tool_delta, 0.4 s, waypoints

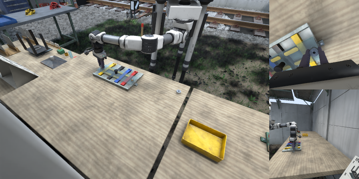R -252 564 845, 0 100 0, -69 0 72, 27. Base. Camera 615, 0 70 72, 100 0 0

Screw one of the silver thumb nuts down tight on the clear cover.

R500500500500500600473 B500500500
